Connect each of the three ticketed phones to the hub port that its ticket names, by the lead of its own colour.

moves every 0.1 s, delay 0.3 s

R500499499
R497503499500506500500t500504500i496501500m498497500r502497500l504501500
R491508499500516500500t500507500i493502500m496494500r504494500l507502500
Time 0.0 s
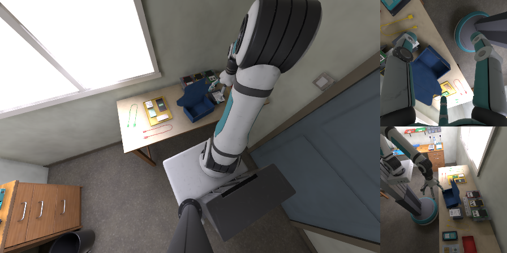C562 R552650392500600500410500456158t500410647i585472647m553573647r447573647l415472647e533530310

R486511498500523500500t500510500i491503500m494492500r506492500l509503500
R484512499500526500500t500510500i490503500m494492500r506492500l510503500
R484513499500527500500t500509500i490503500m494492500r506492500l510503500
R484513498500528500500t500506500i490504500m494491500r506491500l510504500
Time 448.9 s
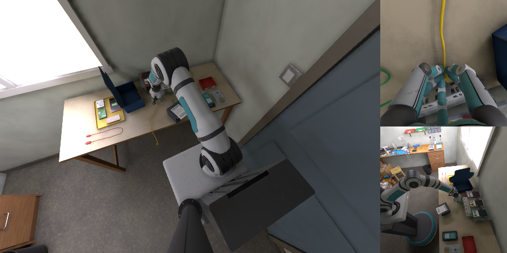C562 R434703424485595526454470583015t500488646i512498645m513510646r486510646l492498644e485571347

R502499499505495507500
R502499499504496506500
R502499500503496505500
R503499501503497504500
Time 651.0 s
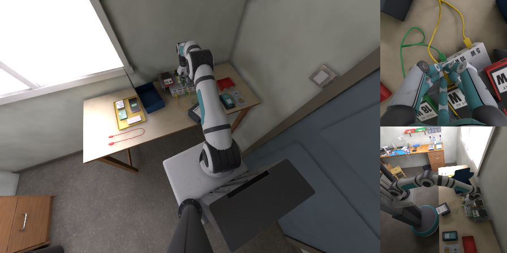C562 R490683443503598482458517589019t500483647i517495647m511514647r489514646l483495647e509582363

hold
R501499501
Rr535496482
R500499501
R500499502
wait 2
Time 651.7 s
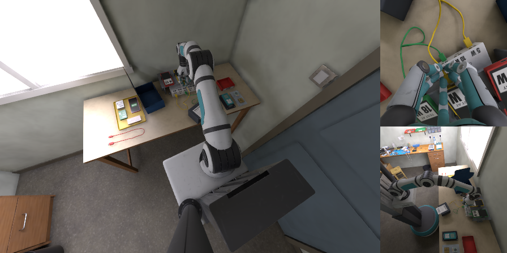C562 R490683444503598482458517589019t500483647i517495647m511513647r489513646l483495647e509582363

hold
hold
Rr534498483
Rm465499483
Rt500500499
Rr534499483
Rr533499483
Rt500501500
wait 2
R499498502r533500484
hold
R499499502
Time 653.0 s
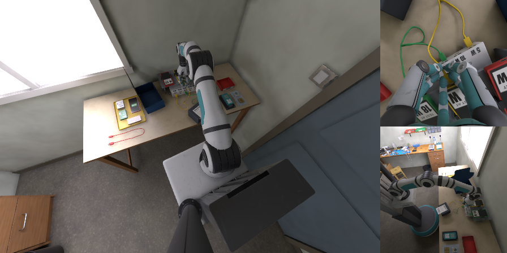C562 R490683444503598482458517589018t500482647i517495647m512513646r490513646l483495647e509583363

R499499503m465500483
Rr533501484
R499499503
Rt500502499
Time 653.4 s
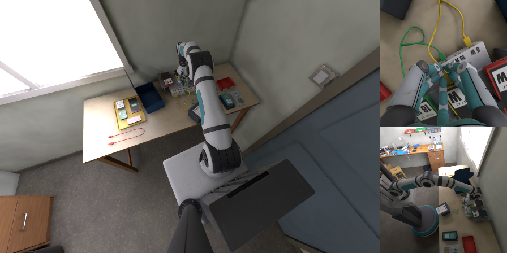C562 R489683445503598482458518589018t500482647i517495647m512512646r490512646l483495647e509584364

Rm466501484r532503485
hold
Rm466502485r532504486
hold
hold
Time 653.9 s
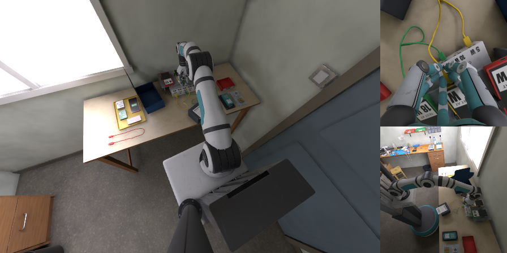C562 R489683445503598482458518589017t500482647i517495647m512512646r490511646l483495647e509584364

Rr532505487
Rt500503499m466503486
Rr531506488
hold
Ri498500500m480503495r517505496l502501500
Rt500504498i495502497m490499497r508499497l505502497
R499499503t500509495i488504493m490492493r509493494l512504493
R499499503t500514492i483506489m487487489r512487489l517505489
R500498503t500513493i486504492r513489491l514505492
R500498503t500514493i489505493m485488490r514488490l511505493
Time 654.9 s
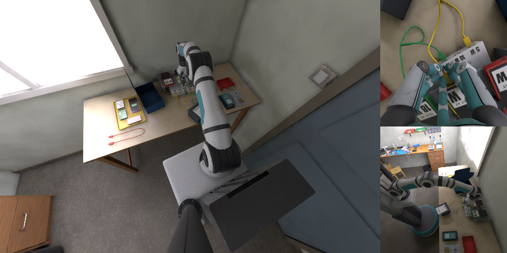C562 R489683445503598482458518589017t500483647i514496645m512511646r489511646l486496645e509584364

R499498503t500513493m485489490
Rt500512493m486490490r513490490l508505494
R499498504t500510494i493505495m488493492r512492492l506505496
Rt500508495i496504497m489495494r510495494l503504498
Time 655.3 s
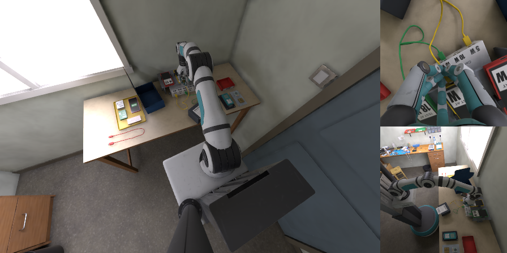C562 R489683445503598482458518589012t500485646i506496642m512507645r488508645l494496641e509585364

R499497503t500507497i498503499m490497496r509496496l501503500
Rt500507497i499503500m491498497r508497497l500503500
Rt500507497r508498497
Rt500501500i510500505m498504502r501505501l489500505
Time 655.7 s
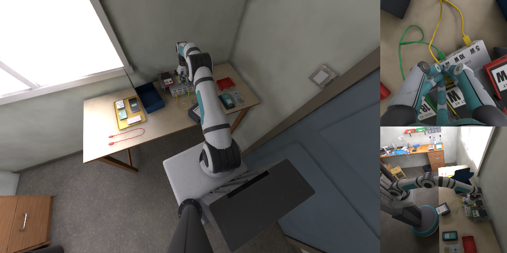C562 R489683446503598482458518589013t500484646i507495642m512507645r488507645l494495642e509586364

Ri511500505m498505502l487500506
Ri512500505m497505501r502506501l487500506
Ri504500502m497504500r503506502l496500502
Ri500500499m496504500r503507502l501500500
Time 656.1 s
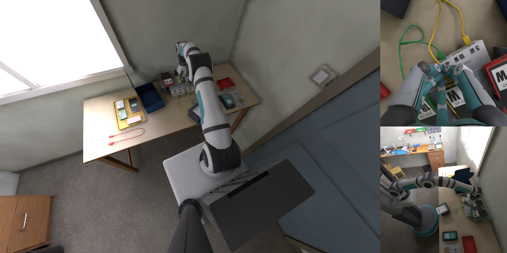C562 R489683446503598482458518589015t500484647i507495644m513508646r488508646l493495643e509586364

Ri498500499m495504500r503508502l503500499
R500500500i498500499r504508502
Rm495503499r504509502
Rm494502499r505509502
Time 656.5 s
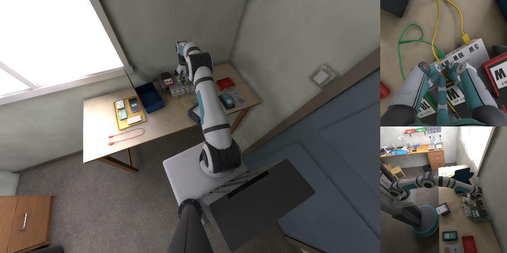C562 R489682446503598482458517589016t500485647i516495647m512513647r489510646l483495648e509585364

hold
R500500499m493502499r506510501
R501500498m493502498
R501500497m492501498r507510501
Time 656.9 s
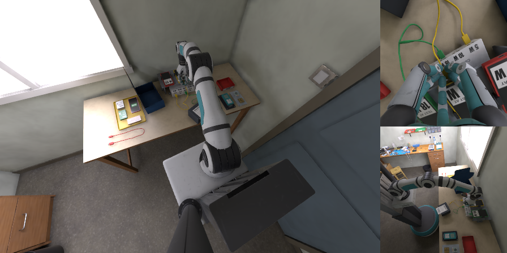C562 R489682446503598482458517589016t500485647i515495647m512513647r489510647l485495647e509585364

R501499497r507510501
R501497496m492499497r508509500
R501495496m492498497
R500493497m492497497r509505499
